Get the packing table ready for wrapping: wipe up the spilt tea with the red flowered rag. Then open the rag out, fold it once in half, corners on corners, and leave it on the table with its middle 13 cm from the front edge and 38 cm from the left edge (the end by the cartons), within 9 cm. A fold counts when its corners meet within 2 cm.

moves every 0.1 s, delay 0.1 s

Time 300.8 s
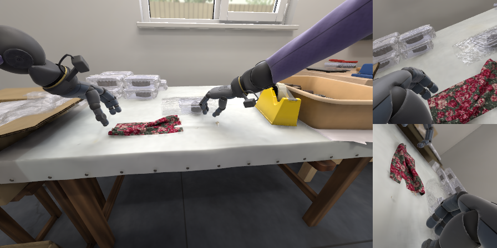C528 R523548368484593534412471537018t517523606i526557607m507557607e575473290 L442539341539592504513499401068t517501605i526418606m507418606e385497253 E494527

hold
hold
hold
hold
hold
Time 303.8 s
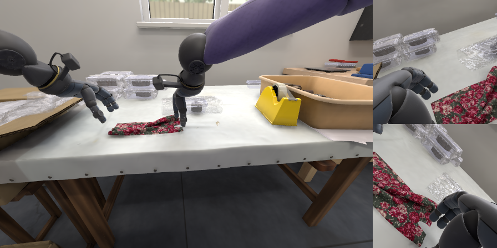C528 R495547347502600499484501599045t516510606i526571607m507571607e560474290 L441539342542591506513500401068t517501605i526418606m507418606e384498253 E494527

R497511496499504501500
R500511498
R501509499500501500500
R501506499
R500503499
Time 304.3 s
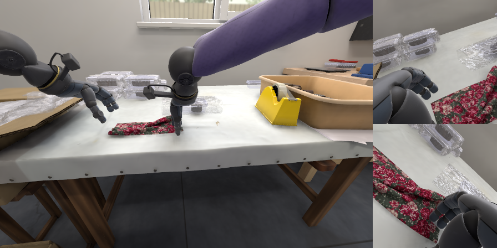C528 R494553346501600497491503600045t516510606i526571607m507571607e557478290 L441539342542591506513500401068t517501605i526418606m507418606e384498253 E494527

R500501499
R501501499
hold
hold
hold
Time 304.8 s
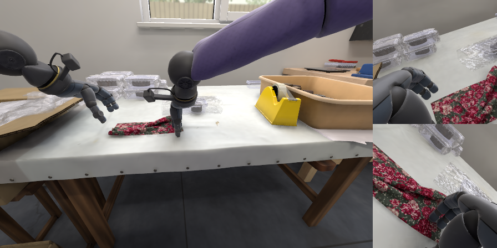C528 R494553346501600497491503600044t516510606i526570607m507570607e557479290 L441539342542591506513500401068t517501605i526418606m507418606e384498253 E494527

R501500498
R501500497
R501499495
R502499493
R502499492
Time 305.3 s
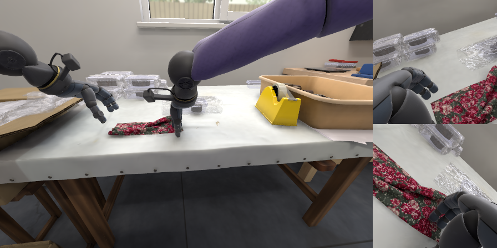C528 R494553345501600497491503600045t516510606i526571607m507571607e558478290 L441539342542591506513500401068t517501605i526418606m507418606e384498253 E494527

R502499492
R502500493
R502500495
R502499496i500499500m500499500
hold
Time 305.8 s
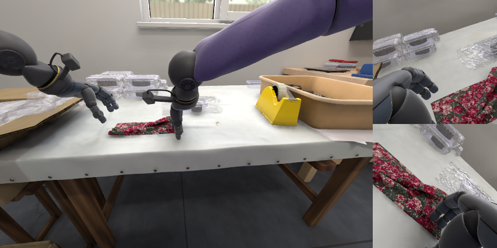C528 R494553342501600497490503600045t516510606i526572607m507572607e559478290 L441539342542591506513500401068t517501605i526418606m507418606e384498253 E494527

Ri500498499m500498499
hold
hold
Ri500499500m500499500
R501499498
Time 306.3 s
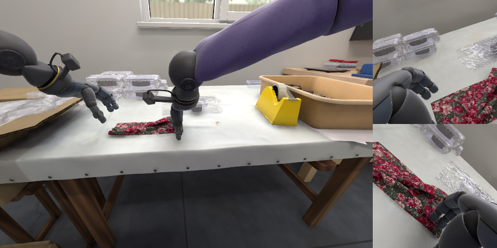C528 R494553342501600497491503600044t516510606i526570606m507570606e560478290 L441539342542591506513500401068t517501605i526418606m507418606e384498253 E494527

hold
R501499497
R502499495
R502499493i500500501m500500501
R502499493
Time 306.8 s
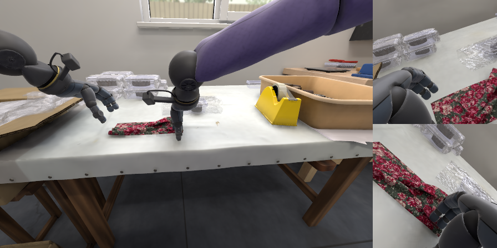C528 R494553341501600497491503600044t516510606i526570606m507570606e560477290 L441539342542591506513500401068t517501605i526418606m507418606e384498253 E494527

R502499492
R502499492e501497500
R502500493
R502500494
hold
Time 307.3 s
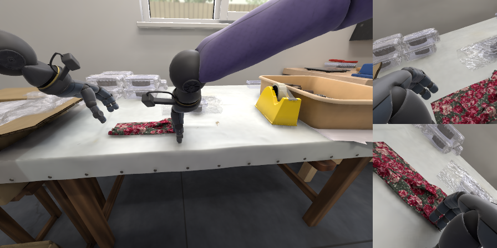C528 R495553338501600497491503600045t516510606i526571607m507571607e562476290 L441539342542591506513500401068t517501605i526418606m507418606e384498253 E494527

hold
hold
Ri500498499m500498499
hold
R501500498
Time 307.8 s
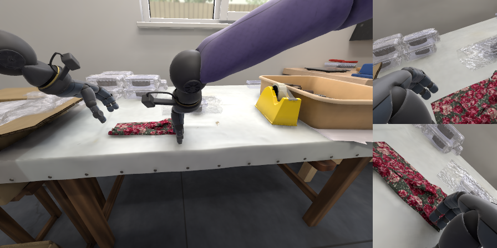C528 R495553337501600497491503600044t516510606i526570607m507570607e562476290 L441539342542591506513500401068t517501605i526418606m507418606e384498253 E494527

R501499497
R502499495
R502499494
R502499494e504507500
R502498493i500500501m500500501e506509500
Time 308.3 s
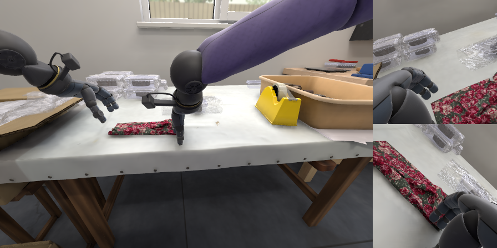C528 R495553335501600497491503600044t516510606i526570606m507570606e563476290 L441539342542591506513500401068t517501605i526418606m507418606e384498253 E494527

R503499494e504507500
R502499496e502504499
R501499497
hold
hold
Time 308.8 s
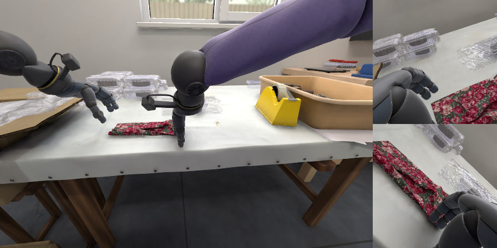C528 R496554334501600497491503600045t516510606i526571607m507571607e565478290 L441539342542591506513500401068t517501605i526418606m507418606e384498253 E494527

Ri500499499m500499499
hold
R501498499 L501498498500500501500t500494500i500506500m500506500
R501496499 L502499497500500503500
R501492499 L504501495499500505500i500506500m500506500
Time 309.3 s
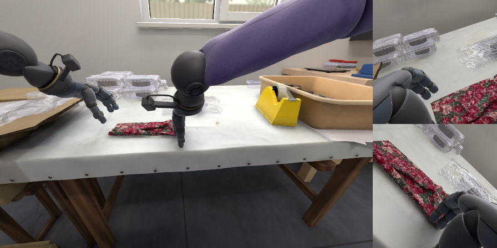C528 R496553334501600497491503599044t516510606i526570606m507570606e565478290 L441539342541591505513500401062t517499606i526421606m507421606e384498253 E494527

R501488499 L506502493499500508500i500501500m500501500
R502486502501498501500i500501501m500501501 L507504492499500510500t500491500i500506500m500503500
R504485506502496502500 L507505491498500510500t500497500i500503500m500503500e506496508
R506486512502494504500 L507505491497500510500t500490500i500507500m500504500
R508486517503491505500 L506505491497500510500t500501500i500501500m500501500
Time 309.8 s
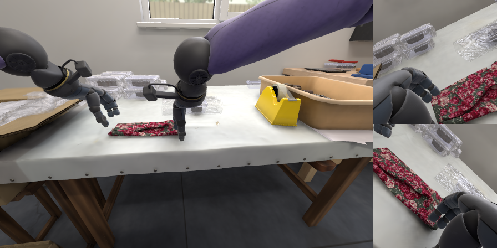C528 R497547335499600498487502599045t516510606i526571607m507571607e569475290 L443542338526596503514499401049t517491606i526427606m507427606e387496256 E494527

R510486520505490506500 L507505492497501509500
R511486520505489506500e517497498 L506505492497501509500
R511487520504489506500e515497498 L506506492497500509500
R510487520504490507500e513499498 L506506492498500508500
R508489518504491506500 L505506493498500507500
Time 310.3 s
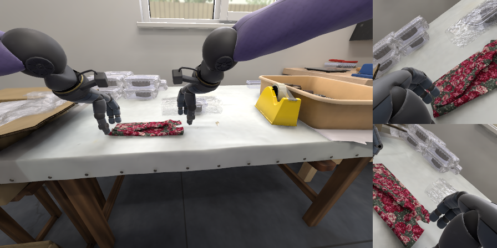C528 R502541347488599504468492594045t516510606i526571607m507571607e578473289 L446546334509600497513496401049t517492606i526428606m507428606e391496259 E494527

R507491513503493504500 L503505494498500505500
R504494507502496502500 L503505494499500503500
L501506494
L501505495
L500504495
